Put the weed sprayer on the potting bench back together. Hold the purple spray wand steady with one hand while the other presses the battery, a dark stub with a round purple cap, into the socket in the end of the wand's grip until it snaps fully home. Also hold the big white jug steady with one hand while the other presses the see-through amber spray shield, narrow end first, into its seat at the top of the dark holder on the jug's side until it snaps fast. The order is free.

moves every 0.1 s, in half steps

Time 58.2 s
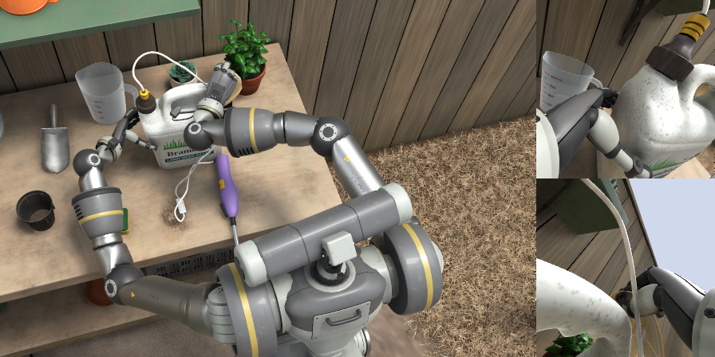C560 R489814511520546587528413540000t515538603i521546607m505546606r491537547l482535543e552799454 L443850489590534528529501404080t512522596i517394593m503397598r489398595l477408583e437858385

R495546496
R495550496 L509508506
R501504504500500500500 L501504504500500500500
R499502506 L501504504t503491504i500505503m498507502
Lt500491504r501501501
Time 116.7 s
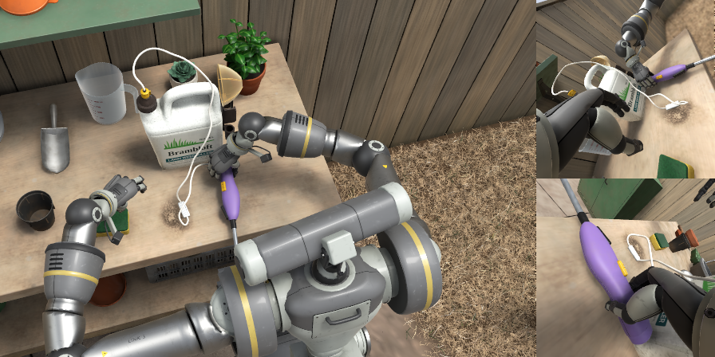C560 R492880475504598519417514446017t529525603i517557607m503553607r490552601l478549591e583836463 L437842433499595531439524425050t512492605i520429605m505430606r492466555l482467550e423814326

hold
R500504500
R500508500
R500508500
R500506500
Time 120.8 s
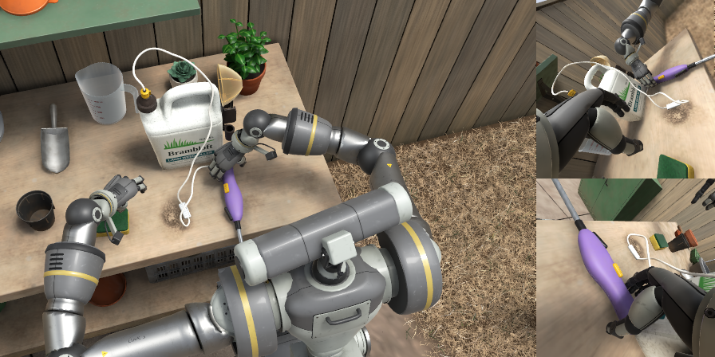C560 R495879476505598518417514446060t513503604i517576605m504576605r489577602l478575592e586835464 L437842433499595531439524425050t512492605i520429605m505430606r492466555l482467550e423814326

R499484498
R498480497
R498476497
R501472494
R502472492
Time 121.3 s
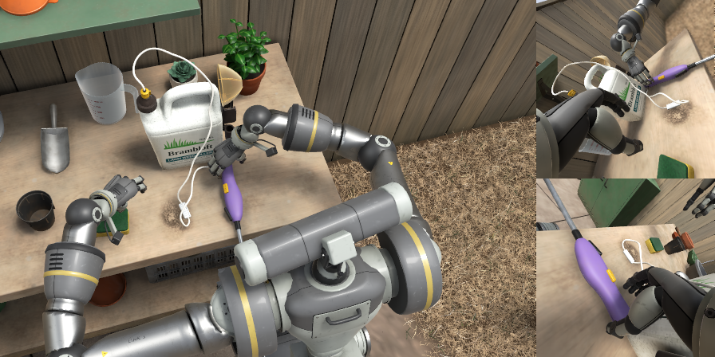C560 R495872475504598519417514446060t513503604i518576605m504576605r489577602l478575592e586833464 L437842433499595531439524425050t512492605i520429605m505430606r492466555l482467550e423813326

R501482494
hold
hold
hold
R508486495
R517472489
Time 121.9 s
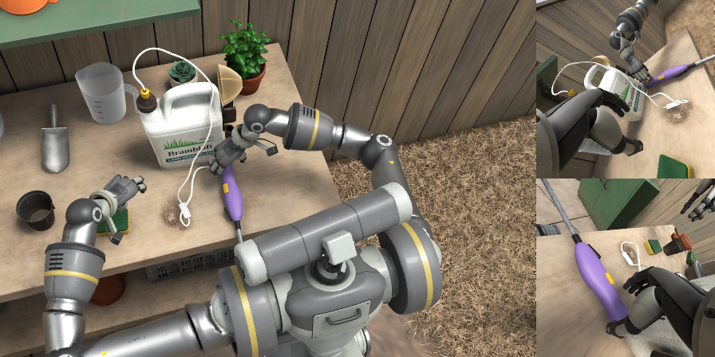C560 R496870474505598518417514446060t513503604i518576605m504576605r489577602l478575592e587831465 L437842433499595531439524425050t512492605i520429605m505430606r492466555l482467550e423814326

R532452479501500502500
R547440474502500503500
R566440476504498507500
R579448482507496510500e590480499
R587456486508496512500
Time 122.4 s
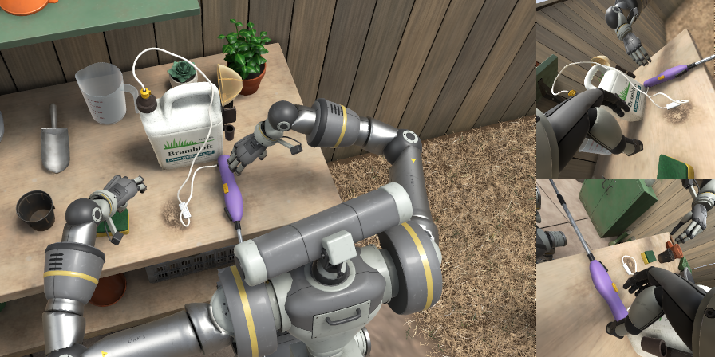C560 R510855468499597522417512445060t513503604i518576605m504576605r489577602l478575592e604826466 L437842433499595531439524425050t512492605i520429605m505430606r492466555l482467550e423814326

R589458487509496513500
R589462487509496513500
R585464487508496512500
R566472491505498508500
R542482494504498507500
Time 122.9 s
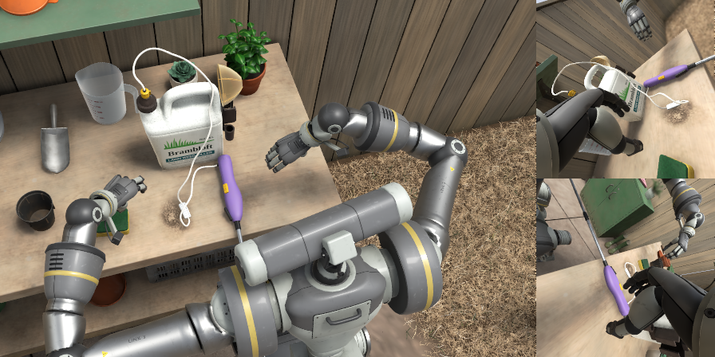C560 R531846465488595529418507443060t513503604i518576605m504576605r489577602l478575592e629824459 L437842433499595531439524425050t512492605i520429605m505430606r492466555l482467550e423814326

R518492498
R506498501
hold
hold
hold
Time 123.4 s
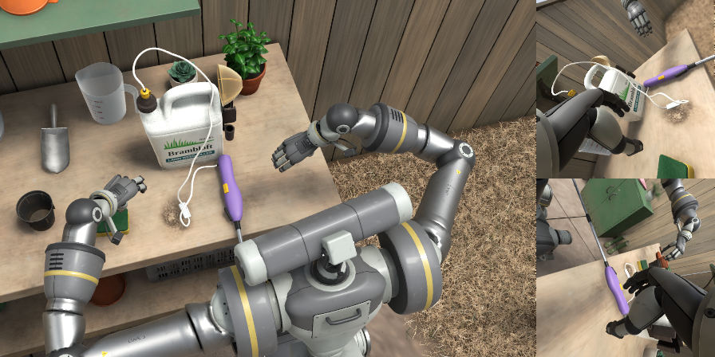C560 R535844465486594531418506443060t513503604i518576605m504576605r489577602l478575592e632824458 L437842433499595531439524425050t512492605i520429605m505430606r492466555l482467550e423814326

hold
hold
hold
hold
hold
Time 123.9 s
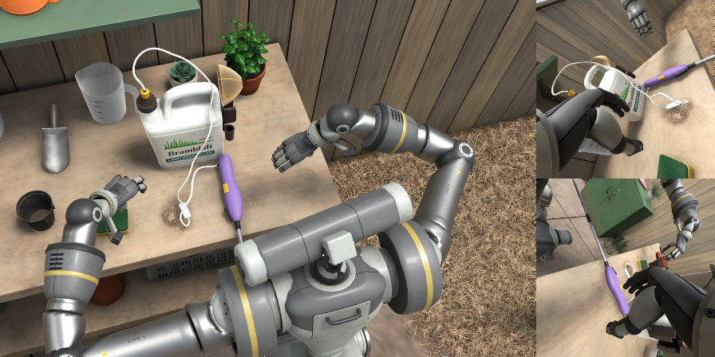C560 R535844465486594530418506443060t513503604i518576605m504576605r489577602l478575592e632824458 L437842433499595531439524425050t512492605i520429605m505430606r492466555l482467550e423814326

done
